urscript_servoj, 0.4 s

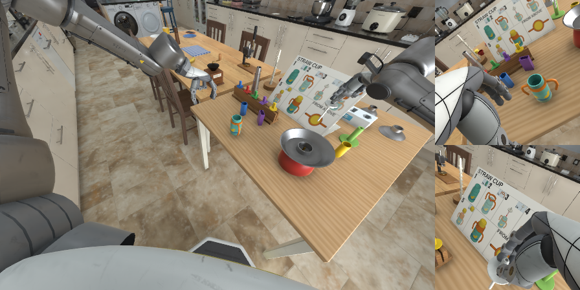R joints 52 66 -36 109 54 -78 79, 721 -336 1022, 14 30 -94, 91 -41 1, 3, tips 17 40 134, 26 59 136, 6 59 135, -11 46 60. L joints 120 58 -147 97 6 17 113, 682 192 980, -3 -4 -100, -73 69 -1, 71, tips 11 -7 134, 26 -94 135, 6 -95 135, -11 -43 71. Torso joints 650. Base. Head 12 50. Camera 132 15 1344, 63 13 -77, 21 -98 0
servoj([0.9123, 1.1482, -0.6325, 1.9042, 0.9355, -1.3656, 1.3743]) # right
rq_move(247) # right
set_thumb([0.017, 0.040, 0.134]) # right
set_index([0.026, 0.059, 0.136]) # right
set_middle([0.006, 0.059, 0.135]) # right
set_ring([-0.011, 0.046, 0.060]) # right
servoj([2.1027, 1.0205, -2.5633, 1.6932, 0.1070, 0.2978, 1.9807]) # left
rq_move(81) # left
set_thumb([0.011, -0.007, 0.134]) # left
set_index([0.026, -0.094, 0.135]) # left
set_middle([0.006, -0.095, 0.135]) # left
set_ring([-0.011, -0.043, 0.071]) # left
set_torso([0.650])
set_base([0.000, 0.000, 0.0000])
set_head([0.2078, 0.8680])

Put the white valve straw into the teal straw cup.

servoj([1.0015, 1.0370, -0.7280, 2.0394, 0.8733, -1.5049, 1.5361]) # right
rq_move(255) # right
set_thumb([0.016, 0.050, 0.131]) # right
set_index([0.025, 0.053, 0.133]) # right
set_middle([0.006, 0.054, 0.132]) # right
servoj([2.1049, 1.0220, -2.5651, 1.6928, 0.1065, 0.3001, 1.9807]) # left
set_index([0.026, -0.093, 0.135]) # left
set_middle([0.006, -0.094, 0.135]) # left
set_torso([0.649])
set_base([0.000, 0.000, -0.0001])
